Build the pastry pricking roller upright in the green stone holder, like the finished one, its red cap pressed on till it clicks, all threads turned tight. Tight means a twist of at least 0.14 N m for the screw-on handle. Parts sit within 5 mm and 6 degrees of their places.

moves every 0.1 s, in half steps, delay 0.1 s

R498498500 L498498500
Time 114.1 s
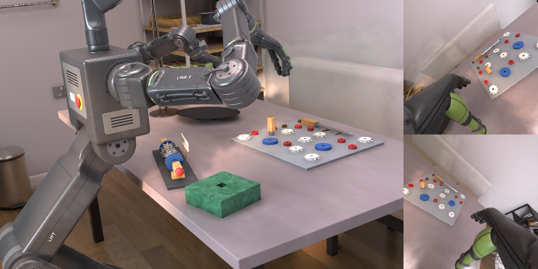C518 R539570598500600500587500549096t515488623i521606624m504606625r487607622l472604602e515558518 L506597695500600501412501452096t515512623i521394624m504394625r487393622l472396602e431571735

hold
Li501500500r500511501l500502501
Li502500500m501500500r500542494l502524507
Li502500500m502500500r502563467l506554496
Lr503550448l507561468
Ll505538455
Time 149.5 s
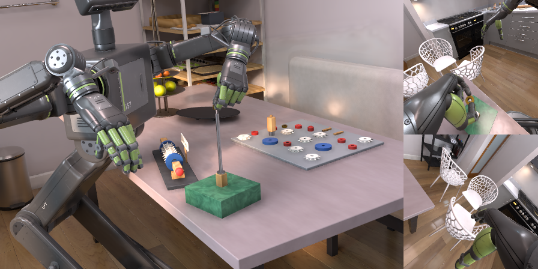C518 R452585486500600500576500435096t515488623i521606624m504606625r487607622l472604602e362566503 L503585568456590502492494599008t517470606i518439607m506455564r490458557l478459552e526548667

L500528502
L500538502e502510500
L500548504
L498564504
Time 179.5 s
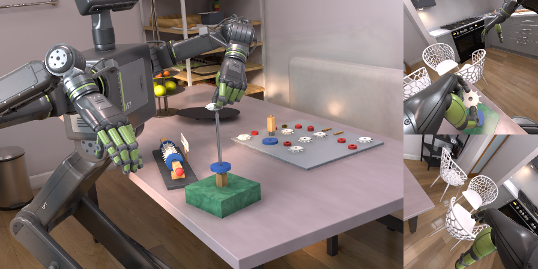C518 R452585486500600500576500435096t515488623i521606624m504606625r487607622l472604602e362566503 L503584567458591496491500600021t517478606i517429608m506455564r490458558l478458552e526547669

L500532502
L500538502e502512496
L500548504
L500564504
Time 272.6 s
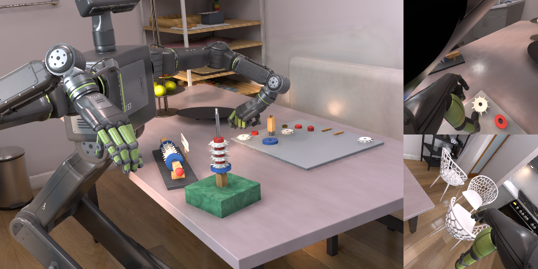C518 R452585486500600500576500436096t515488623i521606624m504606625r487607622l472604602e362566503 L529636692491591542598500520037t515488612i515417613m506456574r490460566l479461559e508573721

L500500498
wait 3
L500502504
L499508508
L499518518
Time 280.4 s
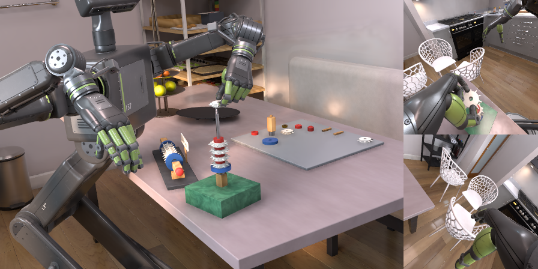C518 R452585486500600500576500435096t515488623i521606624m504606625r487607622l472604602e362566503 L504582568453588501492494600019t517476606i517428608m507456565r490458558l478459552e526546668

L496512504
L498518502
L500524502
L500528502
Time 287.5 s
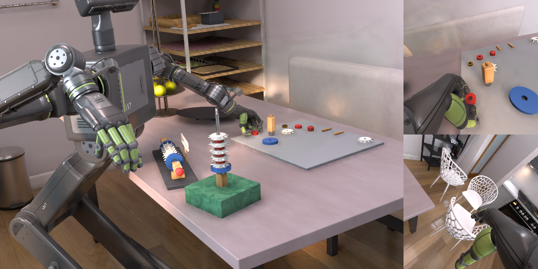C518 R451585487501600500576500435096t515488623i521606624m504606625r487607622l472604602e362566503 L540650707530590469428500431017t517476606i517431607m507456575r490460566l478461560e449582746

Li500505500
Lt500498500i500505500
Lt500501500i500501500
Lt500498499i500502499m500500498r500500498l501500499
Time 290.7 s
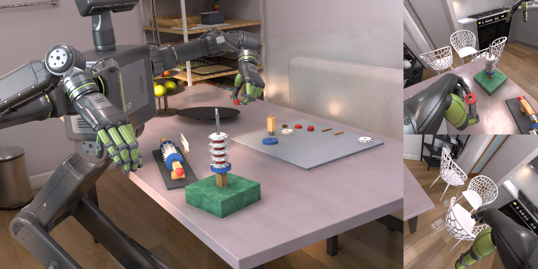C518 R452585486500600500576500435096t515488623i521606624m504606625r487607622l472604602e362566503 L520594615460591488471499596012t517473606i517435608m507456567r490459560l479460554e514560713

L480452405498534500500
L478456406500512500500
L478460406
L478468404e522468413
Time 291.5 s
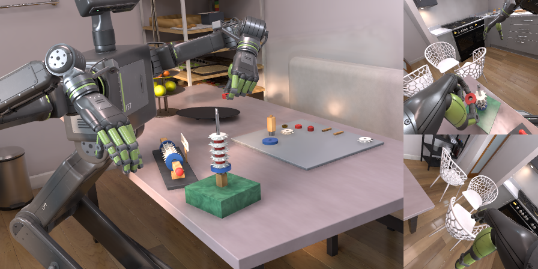C518 R452585486500600500576500435096t515488623i521606624m504606625r487607622l472604602e362566503 L511581577458591497492499600012t517473606i517435608m507456567r490459560l479460554e526551677

L492504469t500499500i501503499
L497502488
Lm500500501
L500498502l500500501
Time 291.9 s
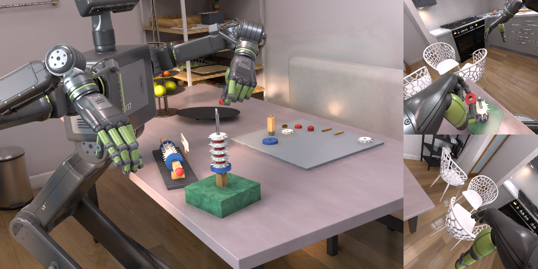C518 R452585486500600500576500435096t515488623i521606624m504606625r487607622l472604602e362566503 L509582568458591497492499600012t517473607i518435608m507456567r490459560l479460554e527551669

hold
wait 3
L498496506
hold
hold
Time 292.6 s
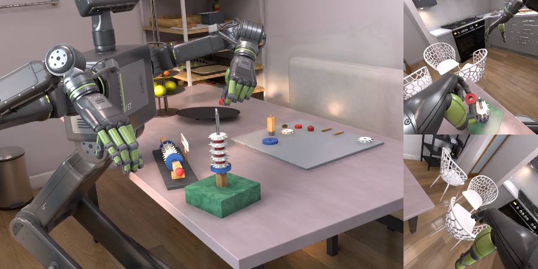C518 R452585486500600500576500435096t515488623i521606624m504606625r487607622l472604602e362566503 L509582569458591497491500600012t517473607i518435608m507456568r490459560l478460555e527551670

hold
L494498502
L488500501
L478502499
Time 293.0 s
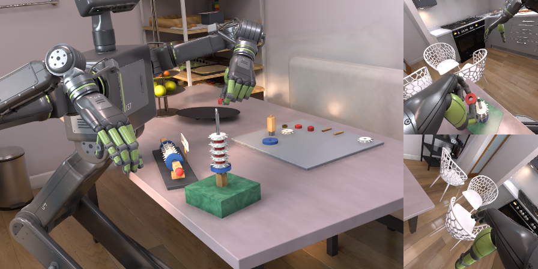C518 R452585486500600500576500435096t515488623i521606624m504606625r487607622l472604602e362566503 L508582569458591497491500600012t517473607i518435608m507456568r490459560l478460555e527550670

L472504498
L478506501
L490508501
L496514502
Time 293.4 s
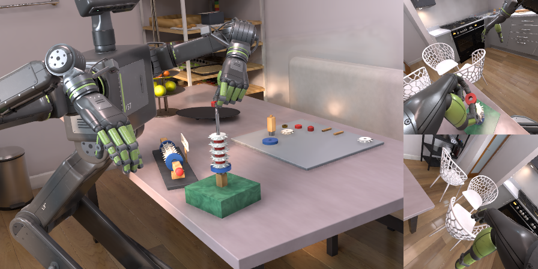C518 R452585486500600500576500435096t515488623i521606624m504606625r487607622l472604602e362566503 L503584568458591497491500600012t517473607i518435608m507456568r490459560l478460555e527550669

L498520502e500502498
L500524502
L500528504
L500538504
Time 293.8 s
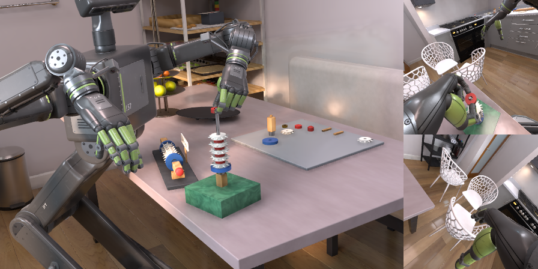C518 R452585486500600500576500435096t515488623i521606624m504606625r487607622l472604602e362566503 L503589568458591497491500600012t517473607i518435608m507456568r490459560l478460555e527552670

L500546502
L500546502
L500542502
L500534504
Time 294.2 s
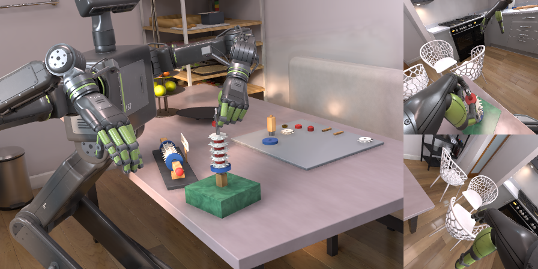C518 R452585486500600500576500435096t515488623i521606624m504606625r487607622l472604602e362566503 L503598568458591497491500600012t517473607i518435608m507456568r490459560l478460555e528556670

L500524504i500502499
L500512502i500501500e500500498
L500504502t500501500i500499500
L498500502t500504501i500497500
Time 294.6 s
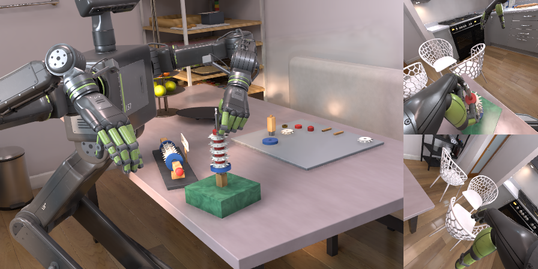C518 R452585486500600500576500436096t515488623i521606624m504606625r487607622l472604602e362566503 L503603568458591497491500600013t517473607i518434608m507456568r490459560l478460555e528558670

Lt500506500i500495499
Lt499507500i499492499m500500503r500500502l500500502
Lt499503500i499495500m500500504l501501503
Lt499500500m500500505r500500502
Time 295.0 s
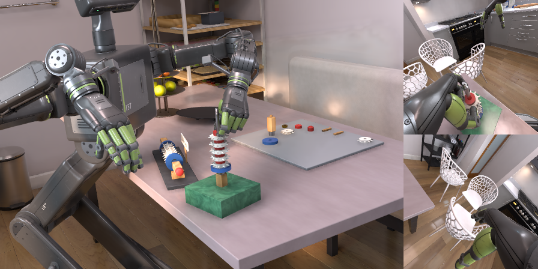C518 R452585486500600500576500435096t515488623i521606624m504606625r487607622l472604602e362566503 L503603568458591497491500600023t517480607i517427608m507457571r490459562l478460557e528558670

L502494502r500500502l501501503
L504488502r500500502l500500502
L516478503r500500502
L532470506
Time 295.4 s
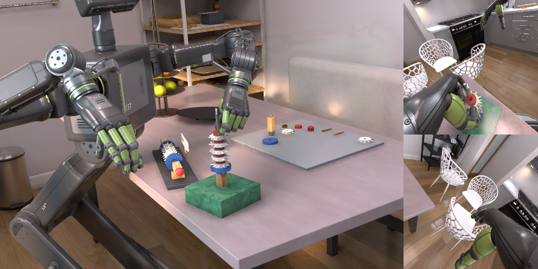C518 R452585486500600500576500435096t515488623i521606624m504606625r487607622l472604602e362566503 L504601568458591497492500600022t516479607i517427608m507457574r490459564l479461559e528558670

L563472514500498500500r500501501
L590482528500490500500m500500501r500501501
L605500553500470502500e494500560
L607516577500448502500t500505500i499495500
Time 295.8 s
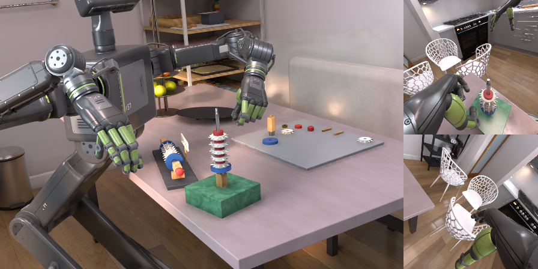C518 R452585486500600500576500435096t515488623i521606624m504606625r487607622l472604602e362566503 L519597572458591494486500599022t516479607i517427608m507457574r490460566l479461559e528559673

L604524591498436502500t499509505i498491505
L598528594498436502500
L596530596498436502500t499505504e470496586
L596530594500436502500i500499501e469492574
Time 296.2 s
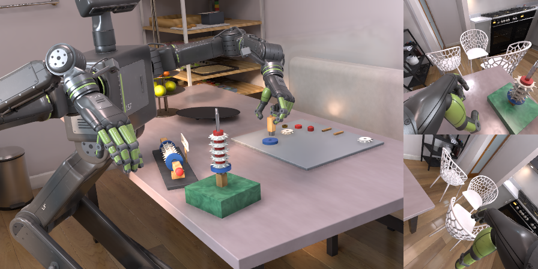C518 R452585486500600500576500436096t515488623i521606624m504606625r487607622l472604602e362566503 L544603592465589472438500579035t515488612i515418613m507457574r490460566l479461559e522558697

L596530592498436502500e470492562
L594532592498436502500
L596530594498434502500
L596530594498434502500
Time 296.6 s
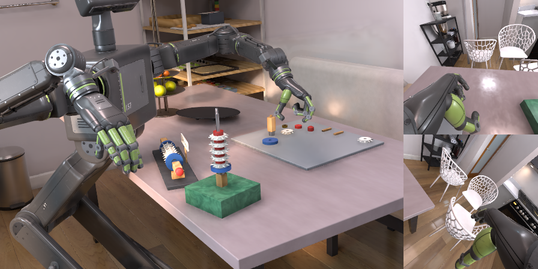C518 R452585486500600500576500435096t515488623i521606624m504606625r487607622l472604602e362566503 L566610611480588457409500541036t515488612i515418613m507457574r490460566l479461559e517558709

L594532592498434500500
L594532590498436500500
L596530590498436500500e500512502
L596532590498434500500e506514492
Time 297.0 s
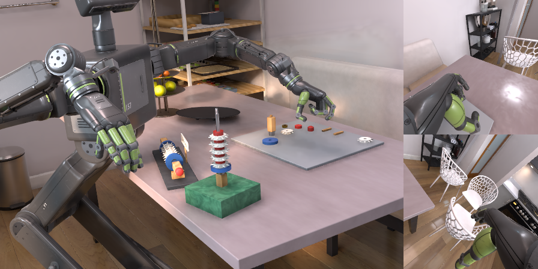C518 R452585486500600500576500435096t515488623i521606624m504606625r487607622l472604602e362566503 L587617631502587451400500495036t515488612i515418613m507457574r490460566l479461559e515561713

L595534586498434498500e515516479
L595536586498434498500e520522471
L593540584498434498500e525524459
L591546582498434498500e532526444
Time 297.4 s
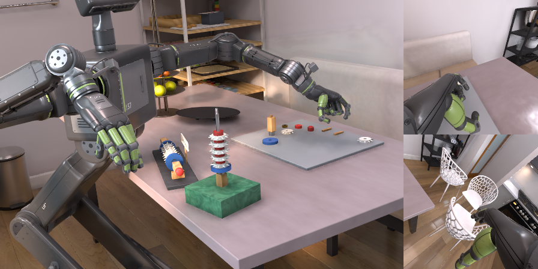C518 R452585486500600500576500435096t515488623i521606624m504606625r487607622l472604602e362566503 L609624649526586456414500449036t515488612i515418613m507457574r490460566l479461559e518565707

L583550573498440498500
L572546563498448498500
L557536548500464498500
L540528535500482498500
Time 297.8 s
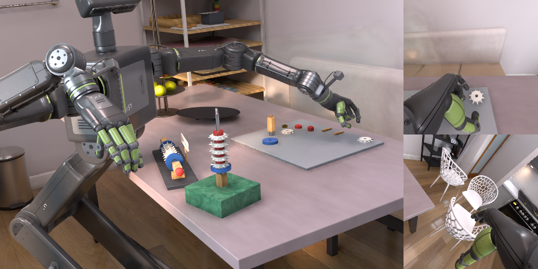C518 R452585486500600500576500436096t515488623i521606624m504606625r487607622l472604602e362567503 L624633663541585466436500423036t515488612i515418613m507457575r490460566l479461559e523571697

L523516519
L509506509500498500500
L502500502
hold
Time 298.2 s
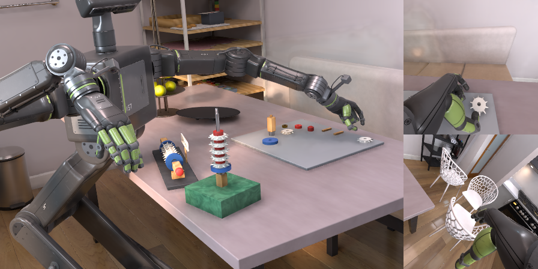C518 R452585486500600500576500436096t515488623i521606624m504606625r487607622l472604602e362567503 L629637666542585468440500420036t515488612i515418613m507457575r490460566l479461559e525575690

hold
hold
hold
L498498498
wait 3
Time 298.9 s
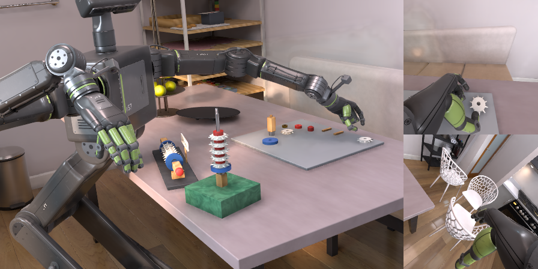C518 R452585486500600500576500435096t515488623i521606624m504606625r487607622l472604602e362567503 L628637666542585468440500420036t515488612i515418613m507457575r490460566l479461559e525576690

L502500498
L506506496
L513516489
L519522485
L515530483
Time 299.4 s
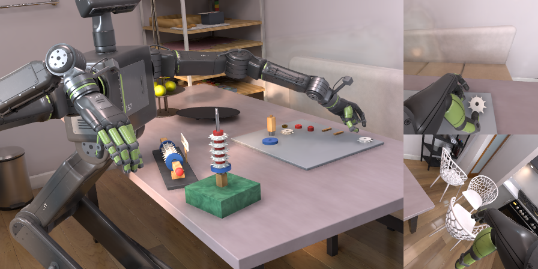C518 R452585486500600500576500435096t515488623i521606624m504606625r487607622l472604602e362567503 L630638665542585468440500420036t515488612i515418613m507457575r490460566l479461559e526577687

L511534491
L504532498
L498522502
L498512504
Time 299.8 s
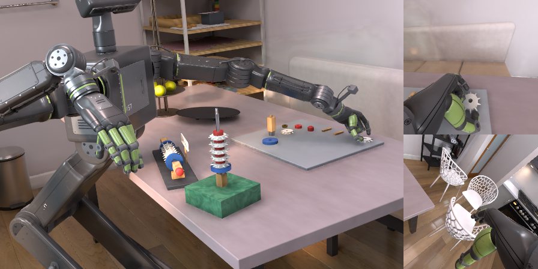C518 R452585486500600500576500435096t515488623i521606624m504606625r487607622l472604602e362567503 L633646662542585468440499420036t515488612i515418613m507457575r490460566l479461559e526584677

L498506502t501495495i501505495
L502506500i501505494
L504506498i501504496
L502504498t500496498i500504499
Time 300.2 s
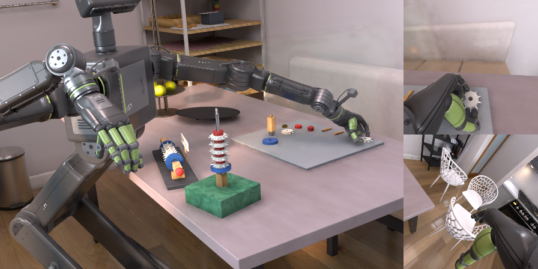C518 R452585486500600500576500435096t515488623i521606624m504606625r487607622l472604602e362567503 L633648662542585468440500420030t516484608i516422609m507457574r490460566l479461559e526586676

L500500500t500495499i500505500
Lt501495499i501505500
Li501505500
Li501505500
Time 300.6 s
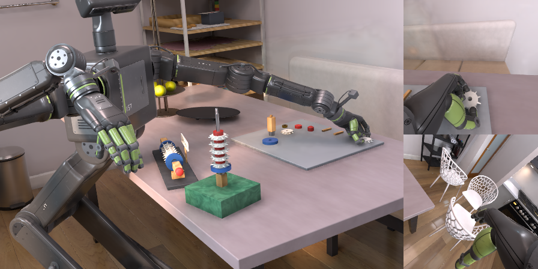C518 R452585486500600500576500435096t515488623i521606624m504606625r487607622l472604602e362567503 L633649662542585468440500420022t517479606i517428608m507457574r490460566l479461559e526587673

Lt499503500i500505500
Li500503500
Lt500499500i500502499m500500499
Lt500496499i500503498m500500497r500500497l500500497
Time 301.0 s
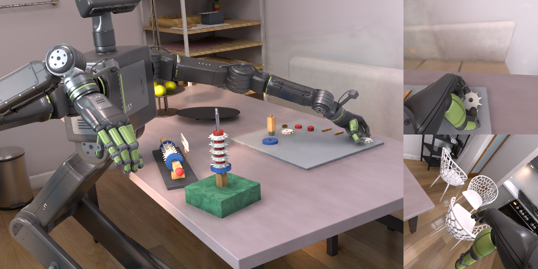C518 R452585486500600500576500435096t515488623i521606624m504606625r487607622l472604602e362567503 L633649662542585468440500420022t516481606i517431608m507457574r490460566l479461559e526587673

Ll501500497
Lt500496499i501505499m500500497r500500497
Lm500500497r500500497l501499498
L500500504m500500497l500500498
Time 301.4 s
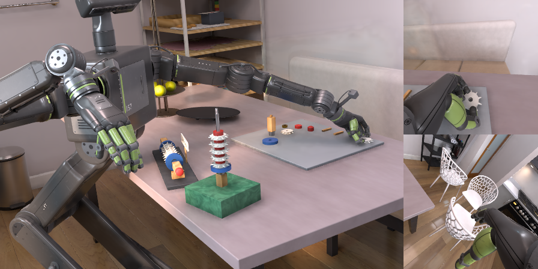C518 R452585486500600500576500435096t515488623i521606624m504606625r487607622l472604602e362567503 L633649662542585468440500420020t517479607i517431608m507456571r490460563l479461557e526587673

Lm500500497r500500497l500500498
Lm500500497r500499497l500500498
hold
Lm500500497l500499498
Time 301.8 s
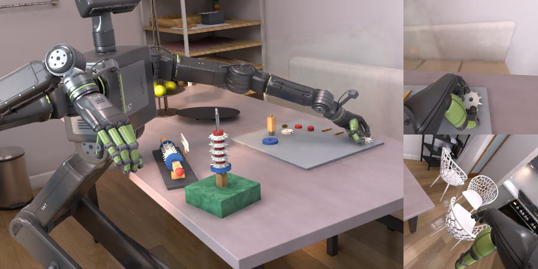C518 R452585486500600500576500435096t515488623i521606624m504606625r487607622l472604602e362567503 L633649662542585468440500420020t517478607i517431608m507456567r490460559l479460554e526587673

hold
L500498502i500505498m500499498r500499499l500499499
L498492502
L494470498
L487442491e503446550
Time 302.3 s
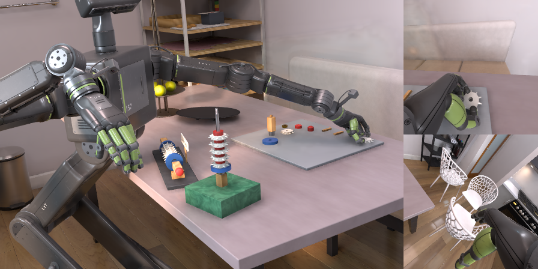C518 R452585486500600500576500435096t515488623i521606624m504606625r487607622l472604602e362567503 L633648662542585468440500420020t517478607i517431608m507456564r490459558l478459552e526586674

L471430480500510500500e498432570
L452440467500526500500
L437454458500538500500
L427452447498548500500
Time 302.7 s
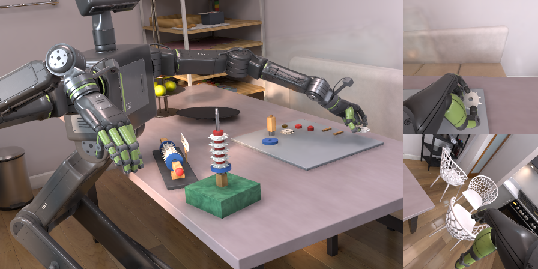C518 R452585486500600500576500435096t515488623i521606624m504606625r487607622l472604602e362566503 L625635656539585464431501427020t517478607i517431608m507455564r490458558l478459552e524572693

L416446437498556502500
Re500500502 L408442428498560502500e470462566
L407442426500562500500e473462550
L409444426500562500500
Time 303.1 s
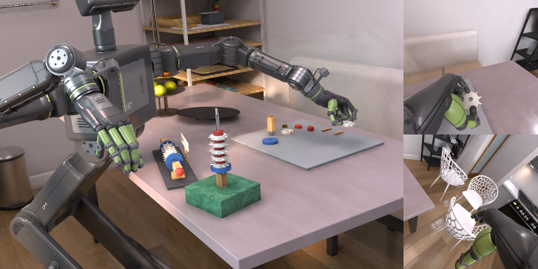C518 R452585486500600500576500435096t515488623i521606624m504606625r487607622l472604602e362566503 L610625644524585453411500455020t517478607i517431608m507455564r490458558l478459552e520566705

L409444426498562502500
L411442426498560502500
L411442426498560500500
L409442424498562500500
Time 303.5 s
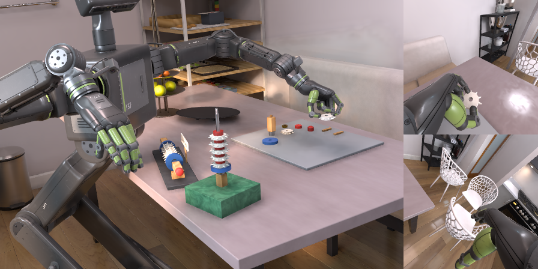C518 R452585486500600500576500435096t515488623i521606624m504606625r487607622l472604602e362566503 L586613627499585447400500502020t517478607i517431608m507455564r490458558l478459552e515560712

L409442424498562500500e503480492
L411442422500562500500
L411442420500560500500
L409442420498560500500
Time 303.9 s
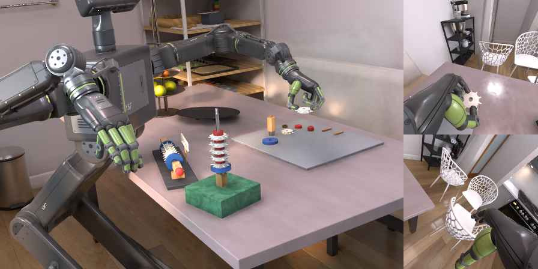C518 R452585486500600500576500435096t515488623i521606624m504606625r487607622l472604602e362566503 L566601611476585453411500545020t517478607i517431608m507455564r490458558l478459552e516557709

L409444422498560502500
L409444424498560502500
L409444424498560500500e528490436
L407448422500560500500e529486422
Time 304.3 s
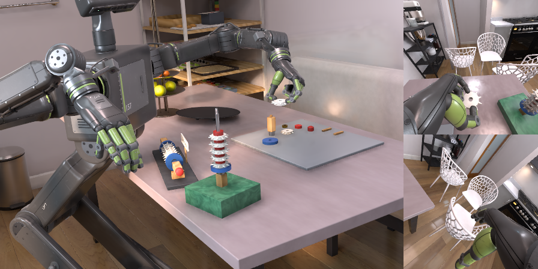C518 R452585486500600500576500435096t515488623i521606624m504606625r487607622l472604602e362566503 L548591597460585465434500575020t517478607i517431608m507455564r490458558l478459552e520556702

L407452420500560500500t498497498r499499500e528488410
L405464422500558502500e524494403
L407480424498554502500e518500401
L420492437498538502500
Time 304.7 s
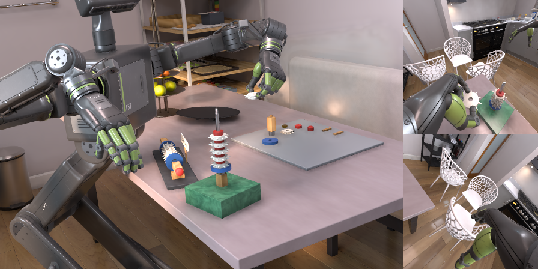C518 R452585486500600500576500435096t515488623i521606624m504606625r487607622l472604602e362566503 L527581581449585486473499596020t516478607i517430608m507455564r490458558l478459552e526554683

L437502452500520500500
L458502473
L479502489
L492500497
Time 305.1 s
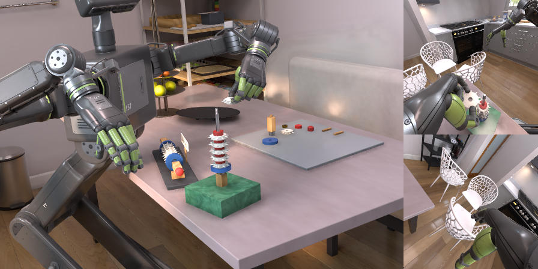C518 R452585486500600500576500435096t515488623i521606624m504606625r487607622l472604602e362567503 L513581570447585497492499600020t516478607i517430608m507455564r490458558l478459552e527554670

hold
hold
L496498500
L490498499
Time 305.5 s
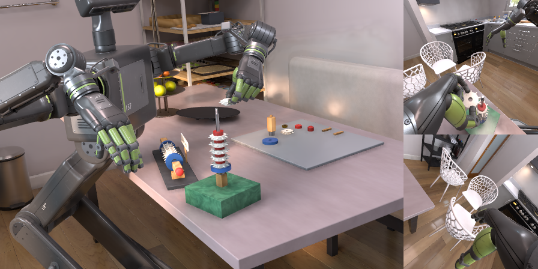C518 R452585486500600500576500436096t515488623i521606624m504606625r487607622l472604602e362567503 L512581569447585496492500600020t516478607i517430608m507455564r490458558l478459552e527554670

L478500499
L470500498
L466500496
L466502496e498490498
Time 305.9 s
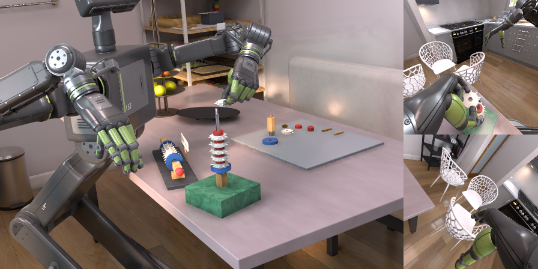C518 R452585486500600500576500435096t515488623i521606624m504606625r487607622l472604602e362567503 L507582568447585496492499600020t516478607i517430608m507455564r490458558l478459552e527553669

L476504498e498490498
L488506501
L496512502
L500520502
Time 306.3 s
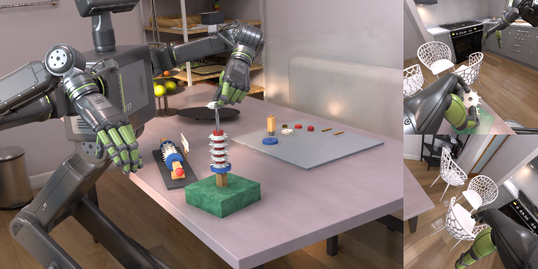C518 R452585486500600500576500435096t515488623i521606624m504606625r487607622l472604602e362567503 L503583567448585496491500600020t516478607i517430608m507455564r490458558l478459552e527552669

L500526502
L500528502
L500536504
L500544504
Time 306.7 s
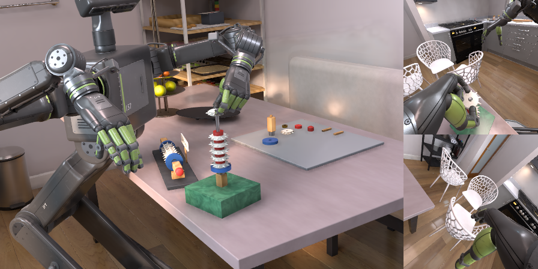C518 R452585486500600500576500435096t515488623i521606624m504606625r487607622l472604602e362567503 L503589567447585496491500600020t516478607i517430608m507455564r490458558l478459552e528556670

L500540502
L500532502
L500520502e500504498
Re498496502 L500514502t500498499i500504499
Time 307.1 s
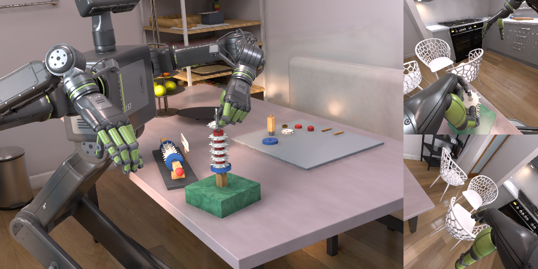C518 R452585486500600500576500435096t515488623i521606624m504606625r487607622l472604602e362567503 L503597567447585496491499600020t516478607i517430608m507455564r490458558l478459552e528560670

L498508502t500499500i500501500
L498504502t500501500i500499500
Lt500504500i500497500
Lt498505500i499495499
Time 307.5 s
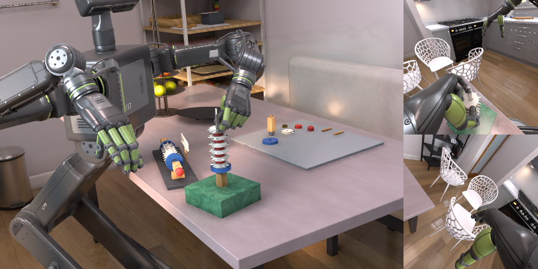C518 R452585486500600500576500435096t515488623i521606624m504606625r487607622l472604602e362566503 L503599567447585496491500600021t516478607i517429608m507455564r490458558l478459552e528560670

Lt499508501i499491499m500501505r500502503l501502502
Lt500504500i499494499m500500506r500502504l501502503
Li500497500m500500506r500501503l500501506
Lm500500505r500500502
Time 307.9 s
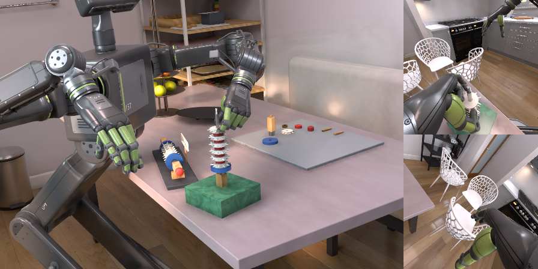C518 R452585486500600500576500435096t515488623i521606624m504606625r487607622l472604602e362566503 L503599567447585496491500600032t515485607i516421607m507456569r490460561l479461555e528560670

L500494504m500501504r500500502
L504488504
L514476503r500500502l501500501
L530470506r500500502
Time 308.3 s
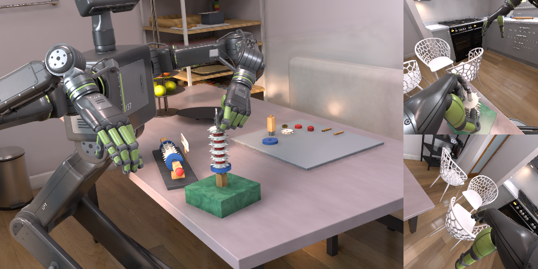C518 R452585486500600500576500435096t515488623i521606624m504606625r487607622l472604602e362566503 L503598568447585496491500600031t515485607i516421608m507457573r490459563l478460558e528559670

L557474514r500500502
L578482529500494500500r500500502
L578498561500476498500
L566510590500456496500t501495499i500505500m500500501e483486611
